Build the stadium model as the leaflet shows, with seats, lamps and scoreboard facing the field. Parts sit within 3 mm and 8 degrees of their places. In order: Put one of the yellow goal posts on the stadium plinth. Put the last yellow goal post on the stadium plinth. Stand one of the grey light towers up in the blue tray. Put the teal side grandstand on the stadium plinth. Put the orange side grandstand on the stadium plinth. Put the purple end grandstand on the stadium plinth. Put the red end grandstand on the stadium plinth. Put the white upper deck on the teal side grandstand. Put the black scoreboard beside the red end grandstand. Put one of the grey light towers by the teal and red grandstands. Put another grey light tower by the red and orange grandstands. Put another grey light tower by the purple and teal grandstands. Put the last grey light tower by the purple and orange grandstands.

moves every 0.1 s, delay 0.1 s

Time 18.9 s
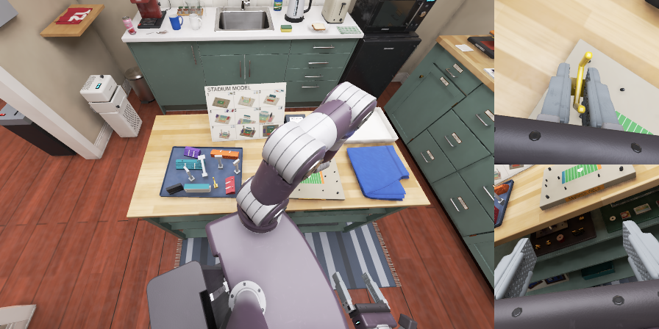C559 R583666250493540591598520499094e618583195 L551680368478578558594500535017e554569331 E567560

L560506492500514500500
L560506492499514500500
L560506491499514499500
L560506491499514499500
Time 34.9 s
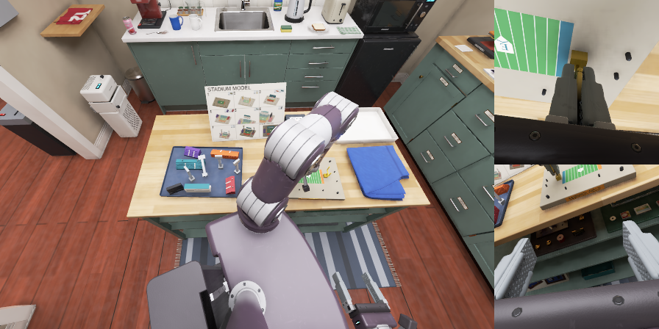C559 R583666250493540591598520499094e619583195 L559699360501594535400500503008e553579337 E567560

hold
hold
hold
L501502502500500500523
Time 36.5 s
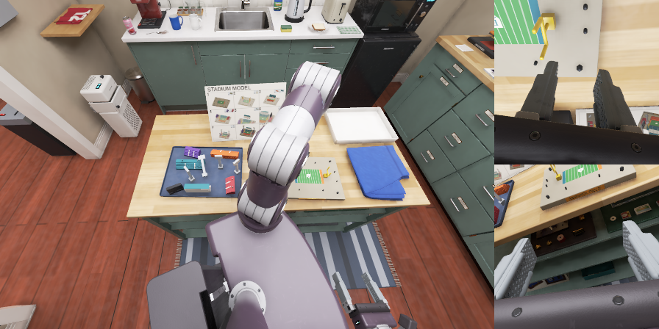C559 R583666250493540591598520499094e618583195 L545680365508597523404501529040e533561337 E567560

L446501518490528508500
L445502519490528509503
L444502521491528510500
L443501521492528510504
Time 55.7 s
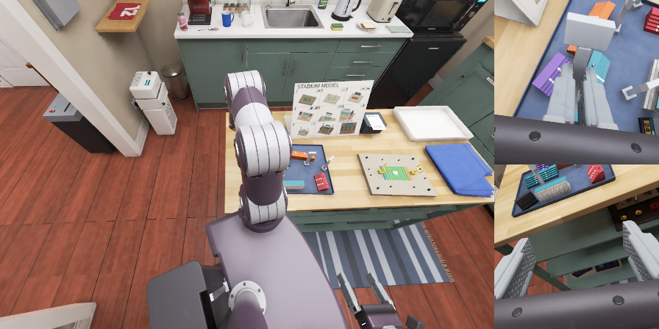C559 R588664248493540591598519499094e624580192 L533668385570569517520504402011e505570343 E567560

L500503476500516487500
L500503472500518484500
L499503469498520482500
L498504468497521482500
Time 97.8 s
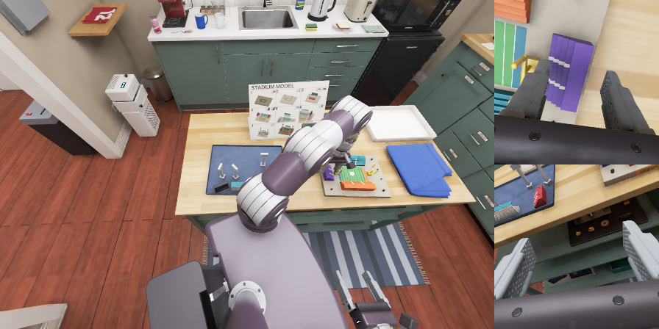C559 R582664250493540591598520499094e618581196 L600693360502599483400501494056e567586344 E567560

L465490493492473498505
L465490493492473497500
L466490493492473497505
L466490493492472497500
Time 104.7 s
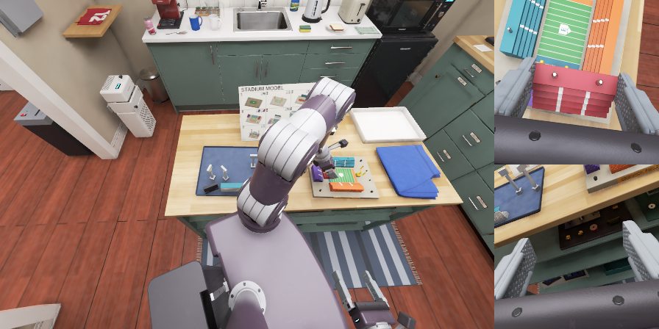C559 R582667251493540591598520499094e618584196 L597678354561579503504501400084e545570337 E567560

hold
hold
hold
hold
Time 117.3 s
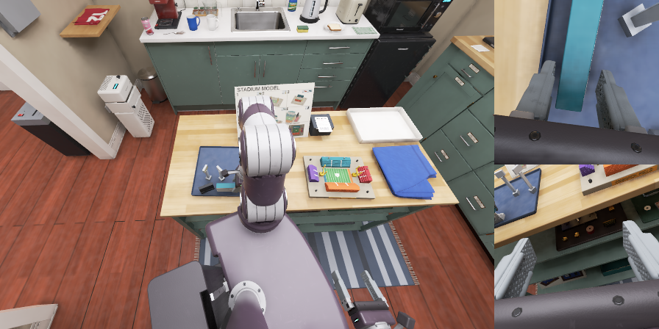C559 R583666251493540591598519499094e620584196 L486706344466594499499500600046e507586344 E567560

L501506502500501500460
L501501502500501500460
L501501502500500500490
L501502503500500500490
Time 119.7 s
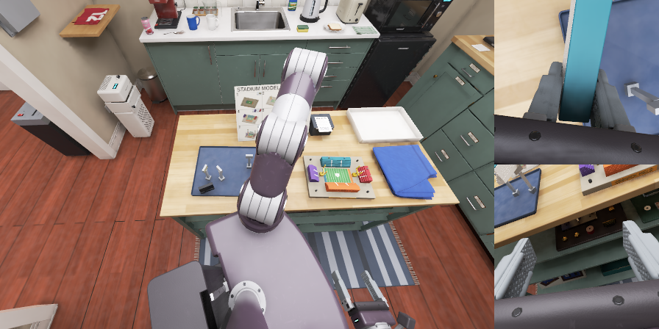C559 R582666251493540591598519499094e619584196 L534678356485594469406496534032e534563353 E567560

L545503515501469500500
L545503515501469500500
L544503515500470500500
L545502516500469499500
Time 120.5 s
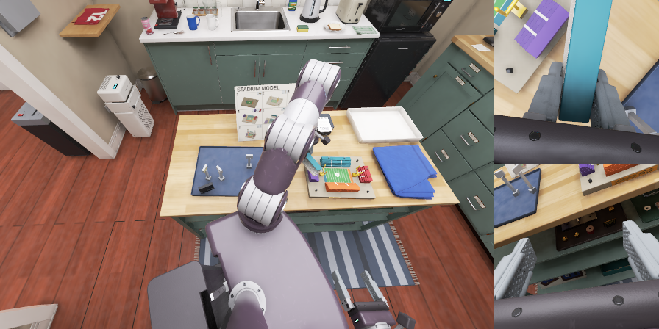C559 R582666251493540591598519499094e619584196 L570678367513594469415494448032e545571354 E567560

L544502518500470500500
L544502517500469500500
L545502517500469499500
L545503518500469499500
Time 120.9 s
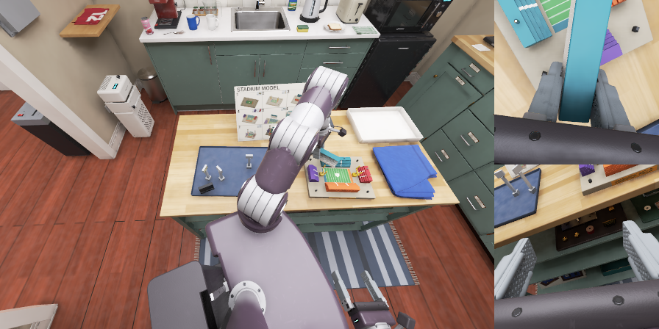C559 R582666250493540591598519499094e619584196 L588678373524594476445493417032e551575354 E567560

L544504518500470499500
L541512517500472499500
L535523515500476499500
L522530510500486499500
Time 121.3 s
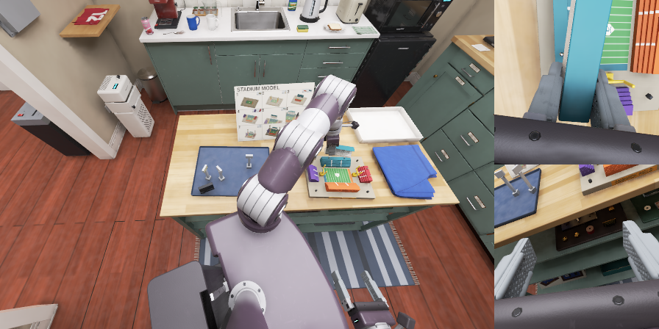C559 R582666251493540591598519499094e619584196 L605680379532594488485493401032e558580352 E567560

L510532506500494499500
L504522504
hold
L502503502
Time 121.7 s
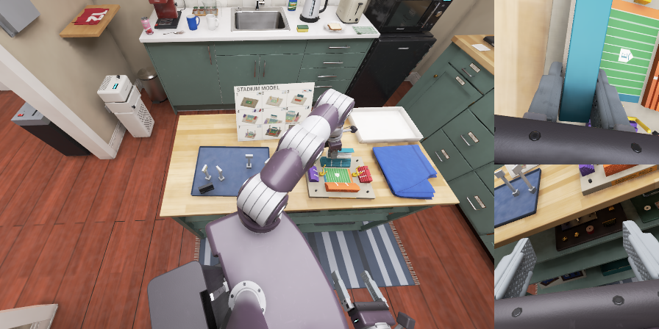C559 R582666250493540591598519499094e619584195 L610691381534594492498492400032e561590353 E567560

hold
hold
L503504503499501500500
L503506502499501499500
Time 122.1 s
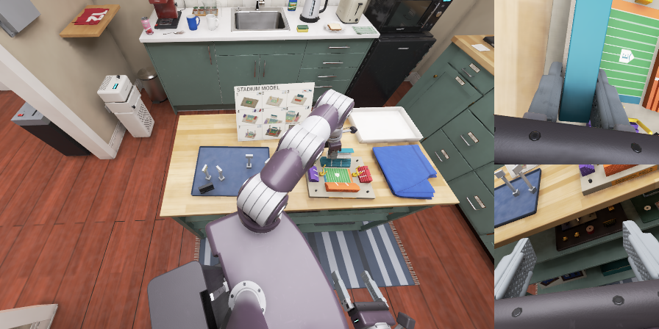C559 R582666251493540591598519499094e619584196 L611691381534594493498493400032e561590353 E567560

L503507502
L502507503
L502506503
L502507503
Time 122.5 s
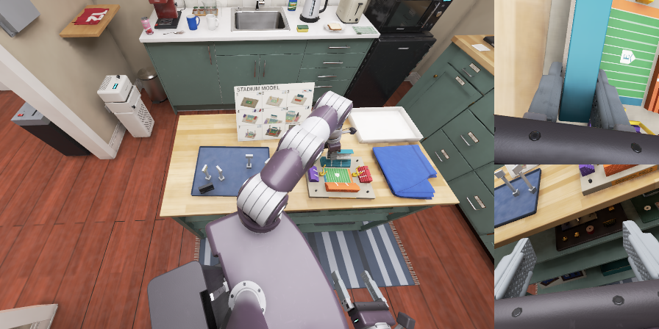C559 R582666250493540591598519499094e619584196 L611693381535593491497492400032e561592353 E567560

L503507503
L503507503
L502508502
L502509502
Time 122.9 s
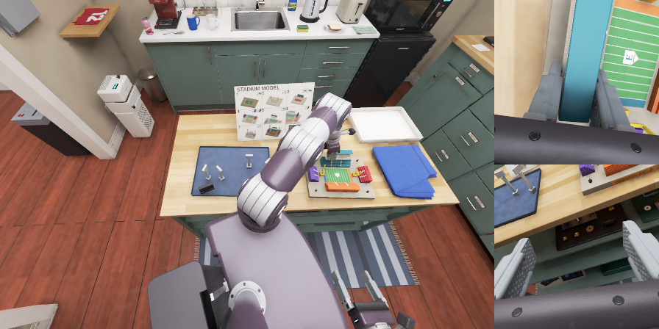C559 R582666251493540591598519499094e619584196 L611695381535593491497492400032e561594354 E567560

L502509503
L502507503
L502507503
L502509503
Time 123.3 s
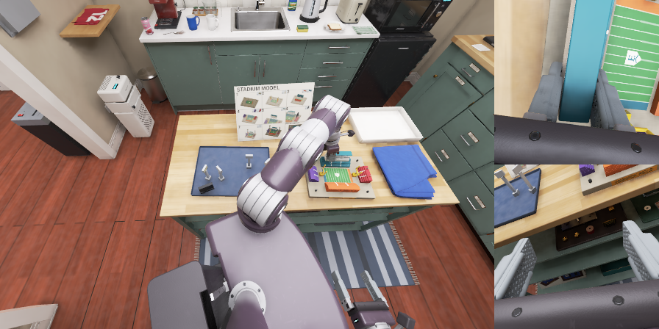C559 R582666251493540591598519499094e619584196 L611697381535593491497492400032e562596354 E567560

L502502503
hold
R501501504
hold
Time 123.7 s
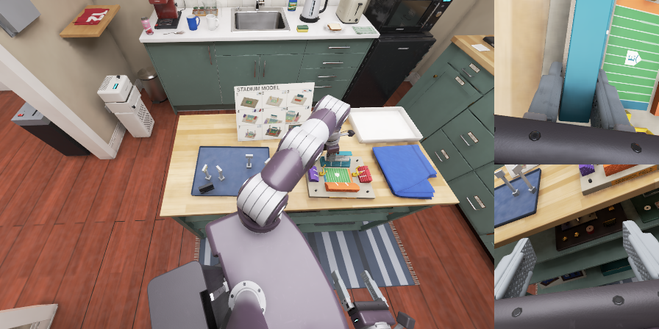C559 R582666251493540591598520499094e619584196 L611697381535593491497492400032e561596354 E567560

hold
hold
L502503503499500500518
hold
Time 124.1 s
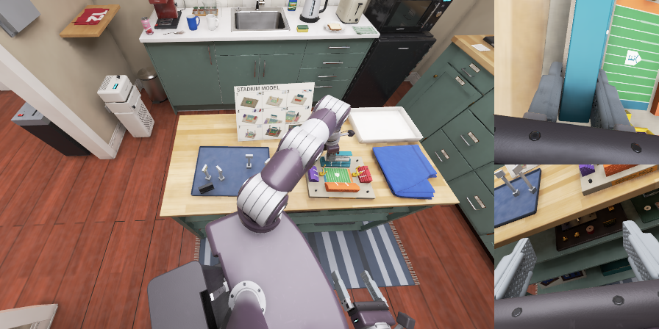C559 R582666251493540591598519499094e619584196 L611697381535593492497492400032e561596354 E567560

L502502503
hold
L502498503
L502486503
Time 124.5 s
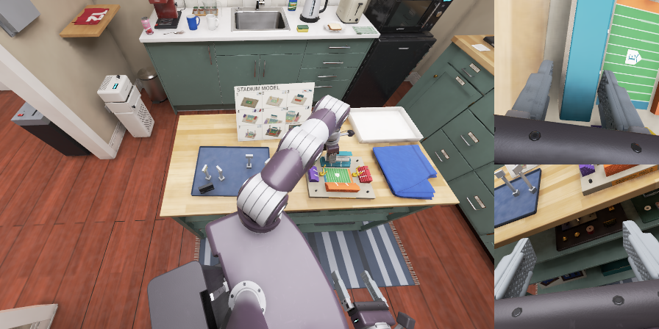C559 R582666251493540591598519499094e619584196 L611697381535593491497491400050e561596354 E567560

L502472503
L499460502
L492457500
L476464496500498501500
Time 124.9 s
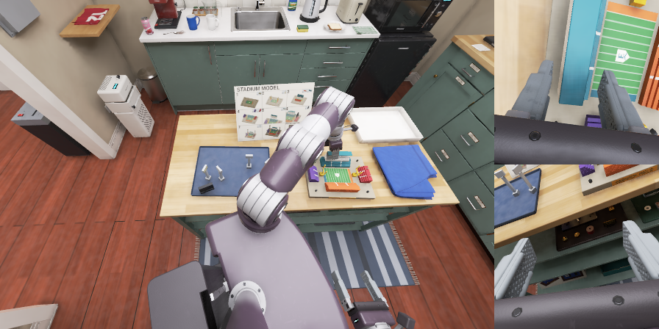C559 R582666251493540591598520499094e619584196 L610686381535593491497492400050e560586352 E567560

L461477492500497502497
L451490489500496502500
L448499489500496503500
L446503489500496503500
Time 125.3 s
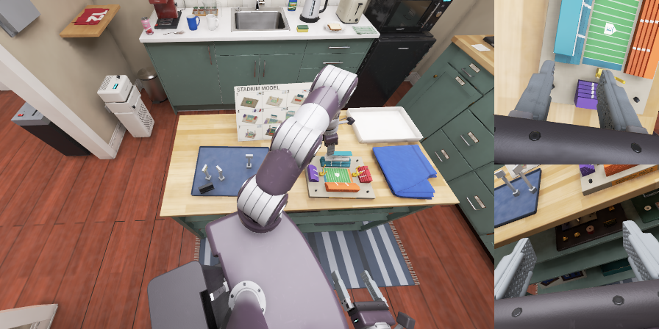C559 R582666251493540591598520499094e619584196 L596674378535593494501493400047e551570350 E567560

L446504488499496503500
L446504488499496503500
L446503488500496503500
L446503488500496503500
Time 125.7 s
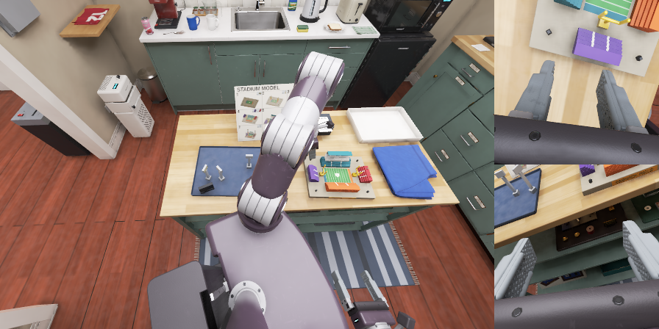C559 R582666251493540591598520499094e619584196 L573675372533594497507494400047e540562349 E567560

L446503488500496503497
L446504488500496503500
L446504488500495504500
L446503488499495504500
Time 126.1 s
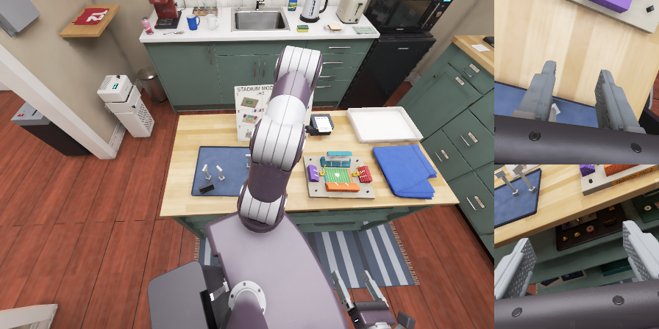C559 R582666251493540591598520499094e619584196 L550675366530595500514495401044e527558347 E567560

L446503488499496503500
L446503488500496503500
L446503489500496503497
L446503488500496503500
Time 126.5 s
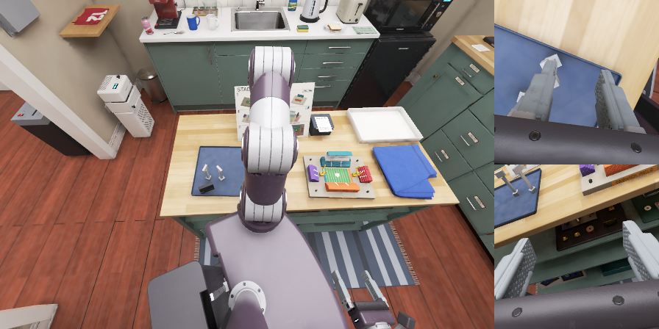C559 R582666251493540591598520499094e619584196 L527675361527596502520496402044e512556344 E567560

L446503489499495503500
L446503488499495503500
L446504488499496503500
L446503489500496504500
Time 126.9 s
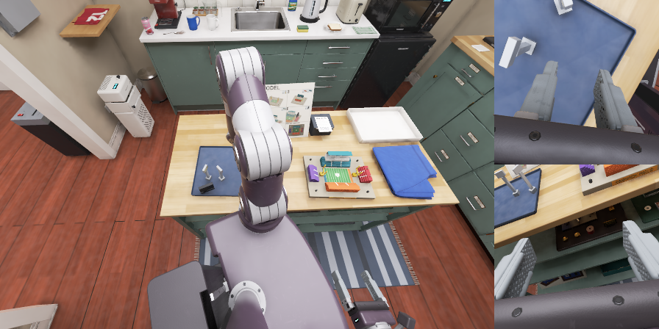C559 R582666251493540591598520499094e620584196 L504676355525597504527497404041e496556340 E567560

L445503489500496504497
L445503488499496503500
L445504488499496503500
L445504489499495503500
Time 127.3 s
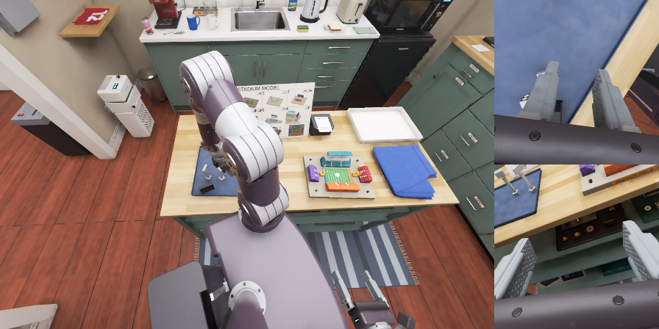C559 R583666251493540591598520499094e620583196 L481676350521598506532498405038e481556335 E567560

L448509489499496503500
L457521491499497503500
L468533493499497503500
L483537497
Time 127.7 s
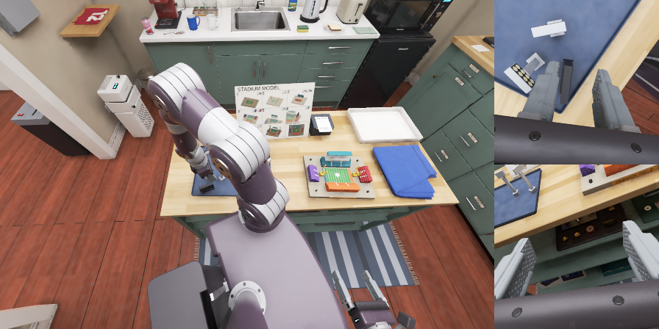C559 R583666251493540591598519499094e620583197 L460680344519598507538499407038e468560331 E567560

L494532500
L499518501500500501500
hold
hold
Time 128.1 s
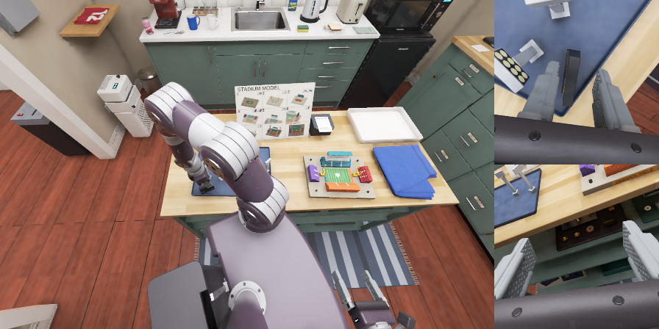C559 R583666251493540591598519499094e620583196 L456692343517598506539499408038e462570332 E567560

L500502502
L499506503500500500485
L498519503501499501500
L497529503501498501500
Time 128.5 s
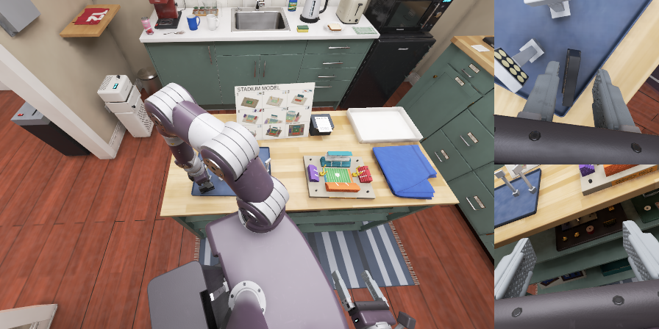C559 R583666251493540591598519499094e620583197 L455692343517598507539500408038e461571332 E567560

L498529502
L499522502
L500512502
hold
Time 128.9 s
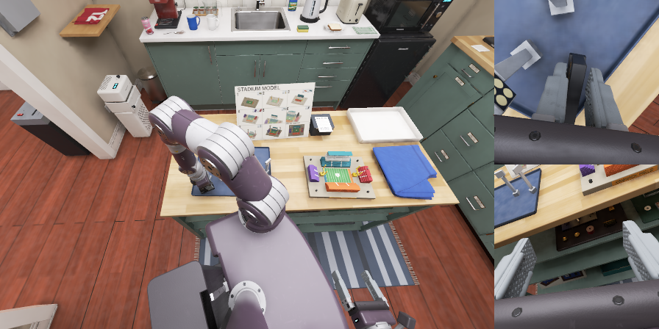C559 R583666251493540591598519499094e620583196 L455703343516598508541500409023e459581333 E567560

hold
hold
hold
L500502502500500500477
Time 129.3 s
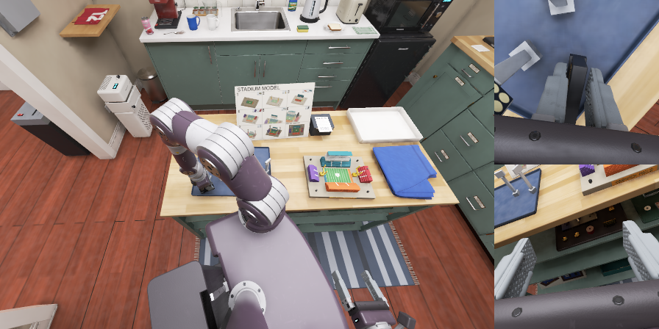C559 R583666251493540591598519499094e620583197 L455704344516598508541501409023e459581334 E567560

hold
hold
hold
L499497501
L499485501
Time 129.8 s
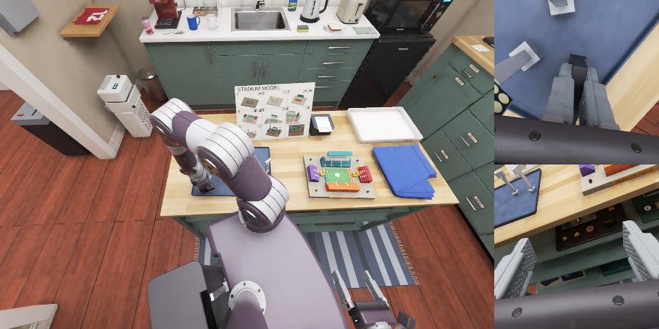C559 R583666251493540591598519499094e620583196 L455704344516598508541501409013e459582334 E567560

L500471502
L503460502
L511456503499498500500
L527464505499494499500
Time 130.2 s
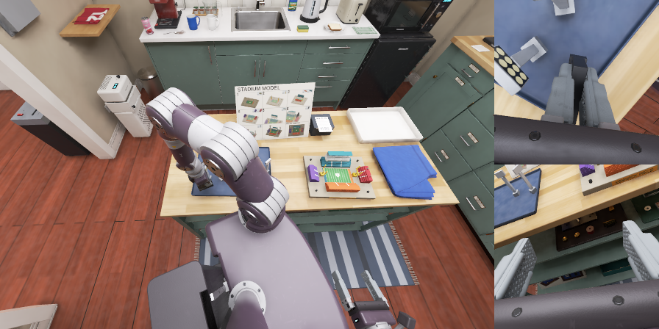C559 R583666251493540591598519499094e620584196 L455692343515598509541502409013e462571331 E567560

L541475508499491499500
L551487510499489499500
L555495509499488499500
L555498508500487499500
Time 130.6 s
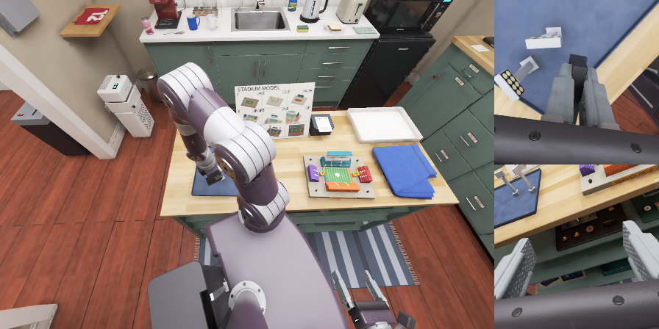C559 R583666251493540591598519499094e620584197 L470680346514599509551501414013e475558332 E567560

L555498508500487499500
L555498509500488499500
L555498509500488499500
L555498509500487499500
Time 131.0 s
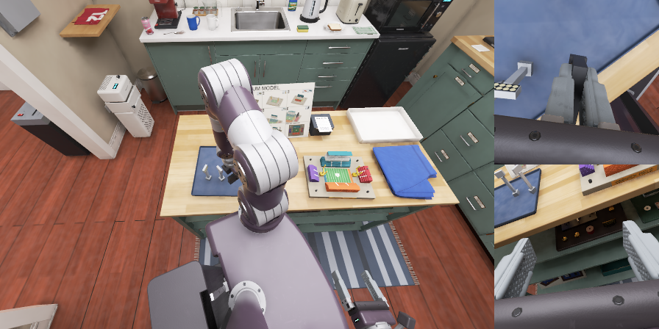C559 R583666251493540591598519499094e620584196 L493679348512599512566501425013e494557332 E567560

L555498509500487499500
L553498509500488499500
L548502509500489499500
L534511507500492499500
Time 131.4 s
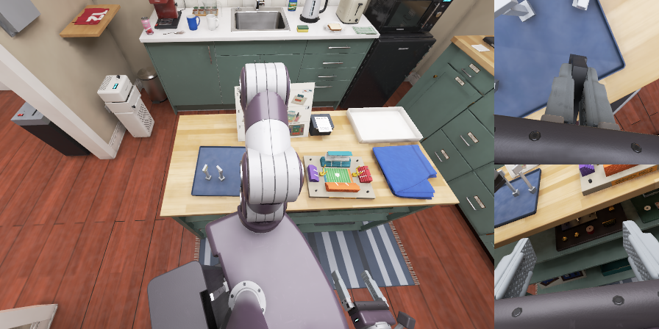C559 R582666251493540591598519499094e619584197 L516677351509599514579501438013e512556330 E567560

L520517505500496499500
L509512504500498499500
hold
hold
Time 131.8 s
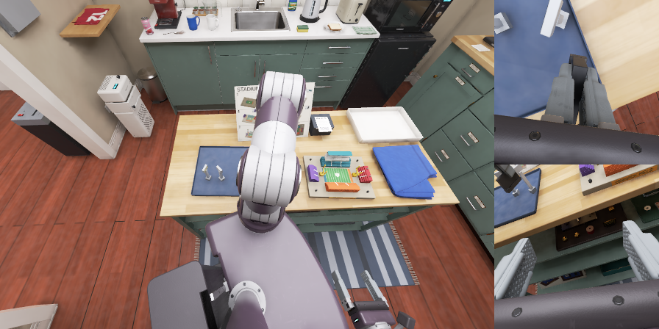C559 R582666251493540591598519499094e619584196 L526682352509598515583501444013e518561330 E567560

hold
hold
hold
B504498500
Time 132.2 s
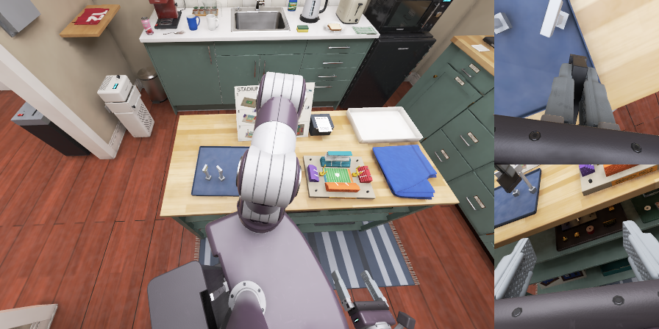C559 R582666251493540591598519499094e619584196 L526682353509598515583501445013e518561330 E567560

B515495500
B528490500
B540486500
B549482501
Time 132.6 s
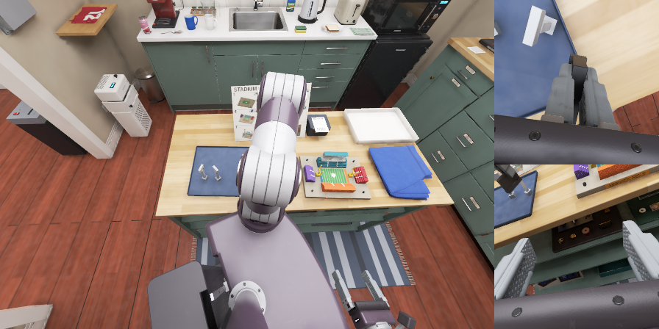C559 R584665251493540591598519499094e620583197 L528682353510598515583500445013e519561330 E567560

B556480501
B559479500
B559479500
B555480501
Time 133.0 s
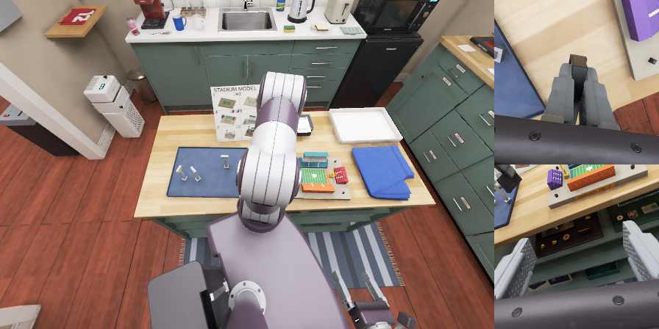C559 R582666251493540591598520499094e616583196 L526682353509598515583501445013e515561330 E567560

B548483501
B539486500
B527490500
B514495500
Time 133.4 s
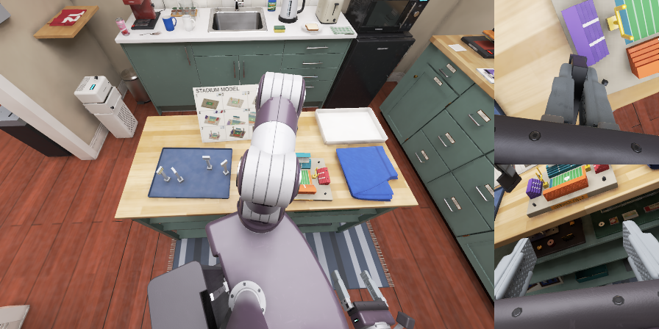C559 R581666251493540591598520499094e616584196 L525682352509598515583501445013e515561330 E567560

hold
hold
hold
hold
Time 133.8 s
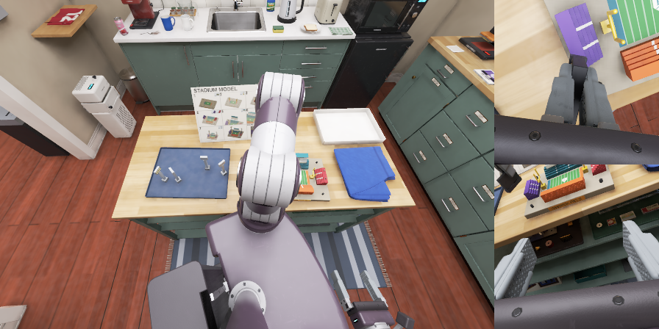C559 R582666251493540591598519499094e620584196 L526682352510598515583500445013e519561330 E567560

hold
hold
hold
hold
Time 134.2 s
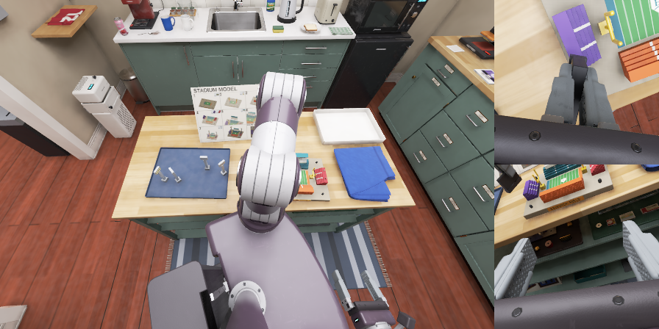C559 R582666251493540591598520499094e619584196 L526682353509598515583501445013e518561330 E567560

L506492503500499500500
L515484504500497500500
L531488507500493500500
L544497509499490500500
